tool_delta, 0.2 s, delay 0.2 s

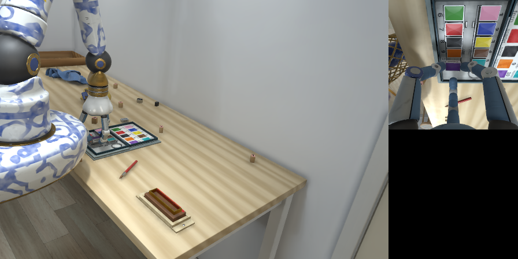R -260 474 937, -1 100 -1, 98 1 22, 32, tips 0 -25 146, 20 12 146, -20 12 145. Base. Camera 517, 5 40 92, 99 -12 0

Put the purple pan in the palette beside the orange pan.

R501502515500501497485t500502500i498496499m500500500 B500500500
